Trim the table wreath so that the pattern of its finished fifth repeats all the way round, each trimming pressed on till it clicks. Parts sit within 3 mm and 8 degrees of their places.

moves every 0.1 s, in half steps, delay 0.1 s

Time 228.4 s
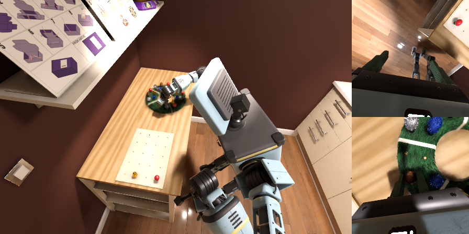C548 R474744504465591522549497587030e560676524 L527687299499600499483501599110e572658242

R497518504
R497516504
R499506503
R499496503
R498494501
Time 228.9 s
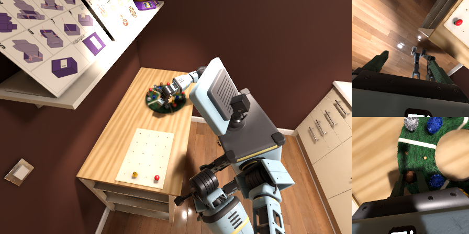C548 R474744504465591522549498587030e560676525 L527688299499600499483501599110e572658242

R498494501
hold
hold
R498494501500500500513
hold
hold
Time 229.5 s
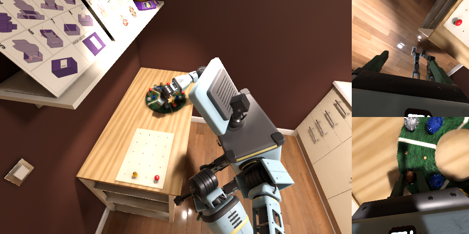C548 R474743504465591522549498587037e560676524 L526687299499600499483501599110e572658242

hold
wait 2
R500496500
R502474499
R501450497500500500513
R498436487500498500500
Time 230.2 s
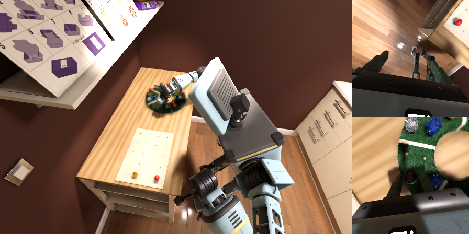C548 R474741504466591522549498587043e561675525 L526687299499600499483501599110e572658242

R495438471500494500500
R488454444500486500500
R484472417501482497500
R478488397501478497500
R477496389499476498500e427546474
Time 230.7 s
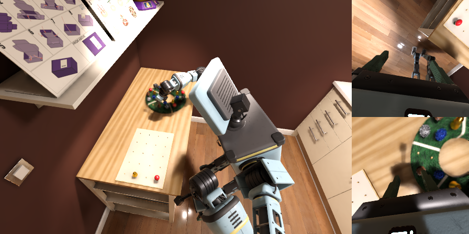C548 R472727492464591519542497591056e556678523 L527687299499600499483501599110e572658242

R476500387499476498500e424540468
R477500389500476500500
R478500388500476500500
R478500388499476498500
R476500387499476498500
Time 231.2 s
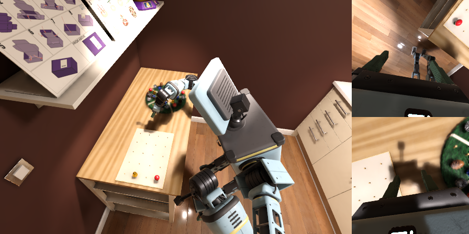C548 R465727462462592511521497598056e535689514 L526687299499600499483501599110e572658242

R476500387501476497500
R478498388501476497500
R478500388499476498500
R478500388500474500500
R478498388500474500500
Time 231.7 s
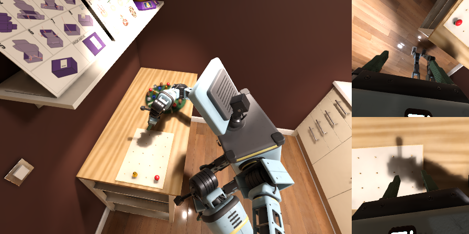C548 R459727432463593502498497600056e515697495 L526687299499600499483501599110e572658242

R478498386499476498500
R478500388499476498500
R478500388497476499500
R478500388497476499500
R477498389500476500500
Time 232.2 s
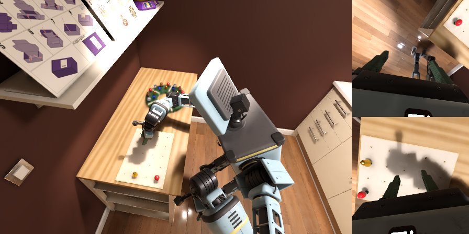C548 R454727401465593493475498597056e502698472 L526687299499600499483501599110e572658242

R478500388500476500500
R478502388499476498500
R479510390499476498500
R478520397497478499500
R481532411498480501500
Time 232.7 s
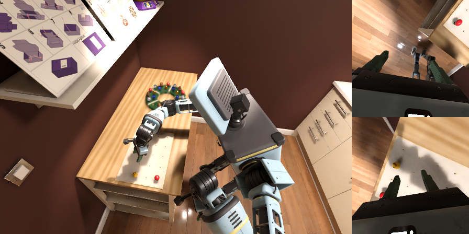C548 R448728371469594485454499589056e496694446 L526687299499600499483501599110e572658242

R486538440498486501500
R493540468
R497528490
R499510498
R499502503500500500500
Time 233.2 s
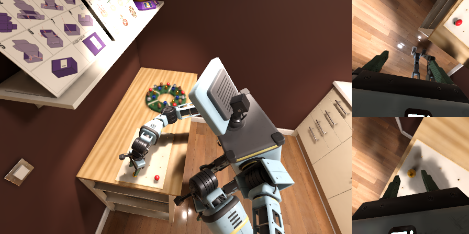C548 R445737356471594481445500584056e497696433 L526687299499600499483501599110e572658242

hold
R500504500
R500520500
R500540500
R499556503e509534500
R500558500
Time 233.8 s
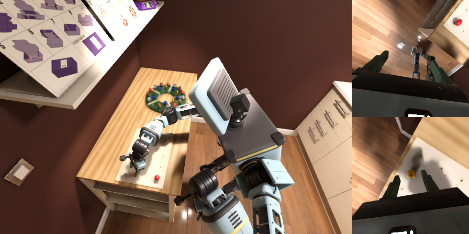C548 R445742356471594481445500584056e497698434 L527687299499600499483501599110e572658242

R500546500
R500528500500500500460
R500514500500500500460
R500506500500500500460
R500502500500500500461
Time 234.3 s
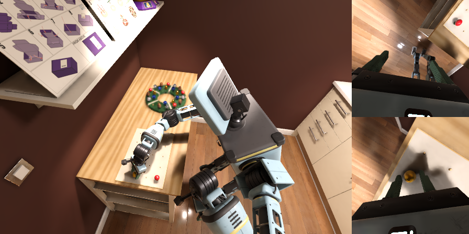C548 R445752357472594481445500584039e499704433 L526687299499600499483501599110e572658242

R500502500
hold
R500496500
R500476500
R501448502
R503420510
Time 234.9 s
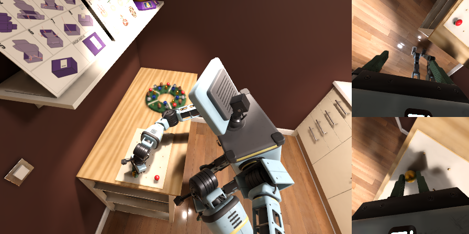C548 R445749357471594482445500584030e499703433 L526687299499600499483501599110e572658242

R505408520500504500500
R507420541500508500500
R509442560500512500500
R512468583500518500500e500502573
R517488599500522500500e507516583
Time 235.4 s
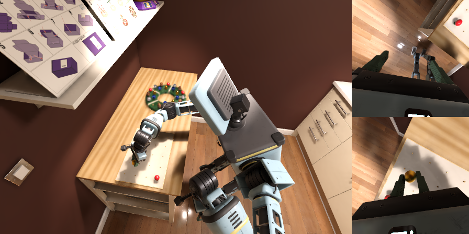C548 R447729367470594483451500587030e496694442 L526687299499600499483501599110e572658242

R518500609499524498500
R517500612499524498500
R518502614501524497500
R520502613502522499500
R517502612500522500500
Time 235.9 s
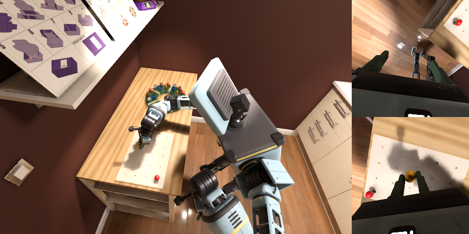C548 R451728397467594490472500596030e500697466 L526687299499600499483501599110e572658242

R517502612500524500500
R517502612500524500500
R519502611499524498500
R519502611499524498500
R517500612502524499500
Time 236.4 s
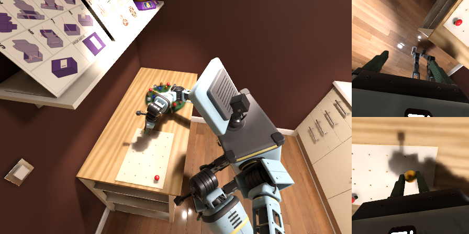C548 R456728427466594497493501600030e512697490 L526687299499600499483501599110e572658242

R517500612502524499500
R519500611500524500500
R519502611500524500500
R517502612499522498500
R517502612499524498500
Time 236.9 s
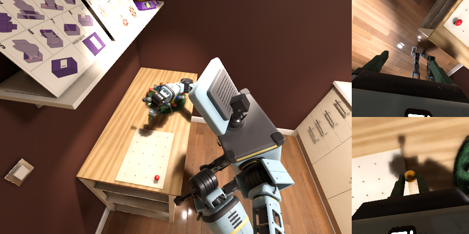C548 R461728457466594505516500599030e528692509 L527687299499600499483501599110e572658242

R519500611500524500500
R519500611500524500500
R517500612500524500500
R517500612500524500500
R519502611500524500500
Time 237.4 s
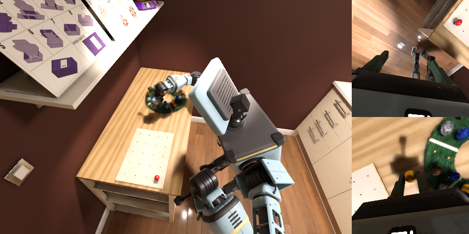C548 R466728488468594512537500593030e547683520 L527687299499600499483501599110e572658242

R519502611500524500500
R519506607500522500500
R516520592500518500500
R510534571500514500500
R505544542500510500500
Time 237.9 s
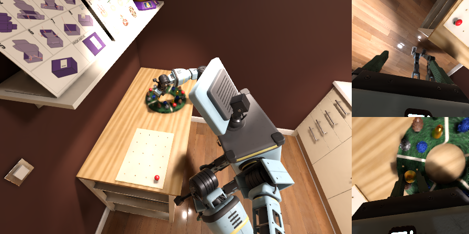C548 R470731515471594518554500584030e560675524 L527687299499600499483501599110e572658242

R503544521
R502528508
hold
hold
hold
R499514498504500498500
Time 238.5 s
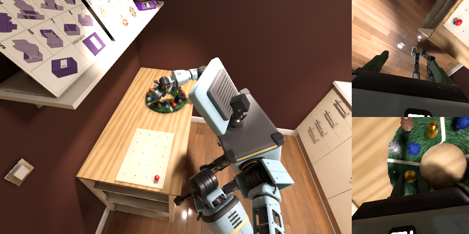C548 R471738520472594519557500582030e561675525 L527687299499600499483501599110e572658242

R499526498506500499500
R499528498
R499522498502500499500
R500522500
R500524500
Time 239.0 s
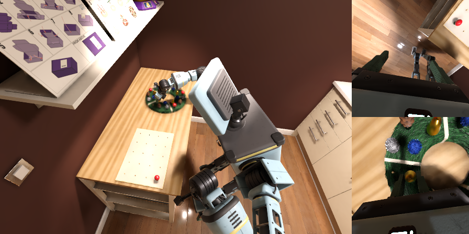C548 R471743519472594522557497582030e559676524 L526687299499600499483501599110e572658242

R498530501
R496518502
R496518502
hold
R498508501
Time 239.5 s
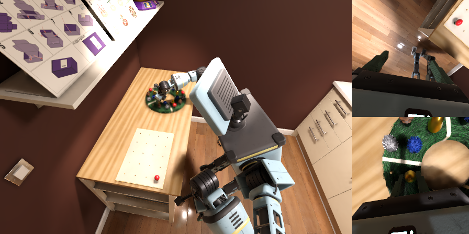C548 R471746519472593522557497582030e559677524 L527687298499600499483501599110e572658242

R500498500
R500496500
hold
hold
hold
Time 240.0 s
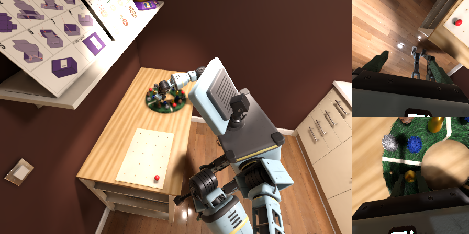C548 R471746519473594522557497582030e559677524 L526687299499600499483501599110e572658242

R500494500500500500513
hold
R500498500
hold
hold
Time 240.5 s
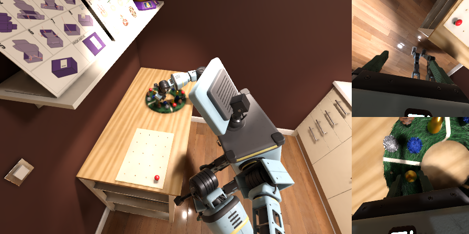C548 R471745519473594522557497582043e559677524 L527687299499600499483501599110e572658242

hold
R500496500
R500476500
R501452497500500500513
R503438487500498500500
R503438474500494500500
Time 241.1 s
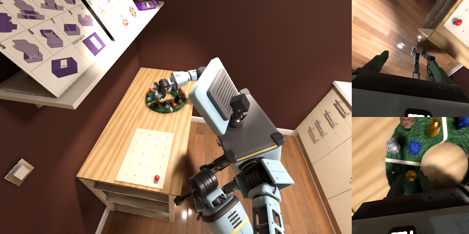C548 R471740519473594522557497582043e560676524 L526687299499600499483501599110e572658242

R503452447500488500500
R504470422500482500500
R503486403500478500500
R503496394500474500500
R503500389499474498500
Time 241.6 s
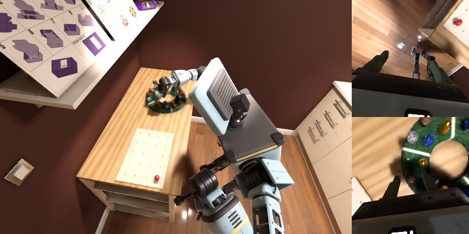C548 R472729503470594518546497589056e559676524 L527687299499600499483501599110e572658242

R503500389499474498500
R503500389500474500500e449530483
R506500390500474500500
R506500390500474500500
R505502388499474498500
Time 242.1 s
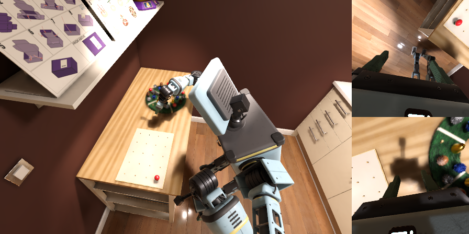C548 R473729473467594510523497597056e547684520 L526687299499600499483501599110e572658242

R503500389498474501500
R503500389498474501500
R506500390500474500500
R506500390499474498500
R503500389500474500500
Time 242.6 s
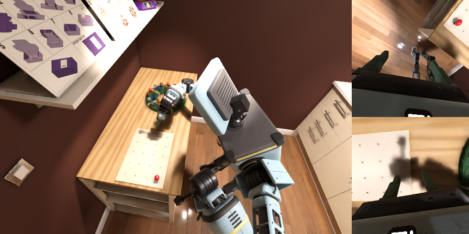C548 R475729443466594502499498600056e529694508 L526687299499600499483501599110e572658242

R503498389500474500500
R506500390500474500500
R504500391500474500500
R505500388500474500500
R506500390498476501500
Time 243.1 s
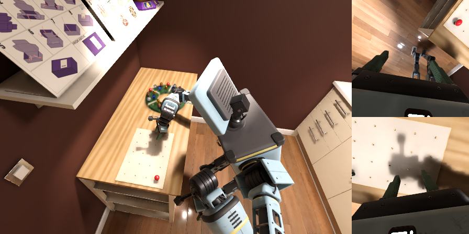C548 R476729413467594493475498597056e511701488 L526687299499600499483501599110e572658242

R506500390498474501500
R506500390499474498500
R506498390499474498500
R506500390498474501500
R506502390498474501500
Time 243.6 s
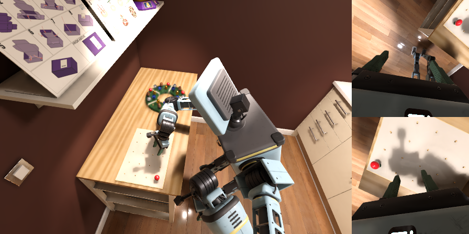C548 R478729383470594485453499588056e500702464 L526687299499600499483501599110e572658242

R505506393500476500500
R505514397500476500500
R503522407498478501500
R501530435498484501500
R502532463498492501500
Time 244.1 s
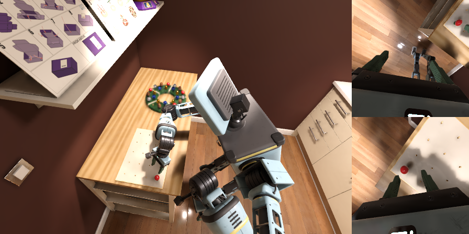C548 R479732355474594478434499575056e497700441 L526687299499600499483501599110e572658242

R502522486
R501508497500498500500
hold
hold
R498518501
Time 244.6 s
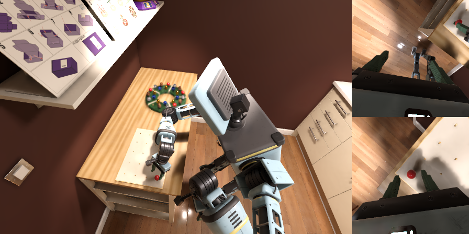C548 R480737350475594477431499572056e498702437 L526687299499600499483501599110e572658242

R498536501
R499548503e510532506
R498550501
R500540500
R500524500500500500460
